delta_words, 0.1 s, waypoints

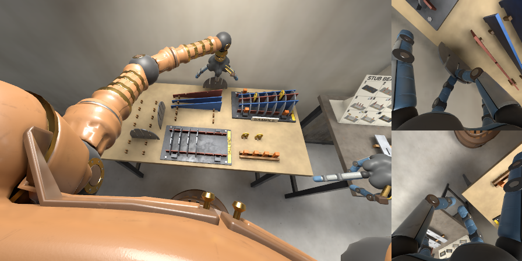R 591 620 110, 0 100 0, 6 0 100, 14, tips 0 -17 179, 144 0 159, 0 17 179, -143 0 160. L 131 742 784, 2 98 19, -8 19 -98, 0, tips 0 8 177, 128 0 172, 0 -9 178, -125 0 172. Base. Head 17 62. Camera 867, 0 88 47, 100 0 0

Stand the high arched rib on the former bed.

R right 0 tipright 1 open 1t500499500i503500497m500501501r496500496 L left 1 up 76 near 5 tipaway 0t500474480i494500503m500538467r508500504 B500500499 E496500
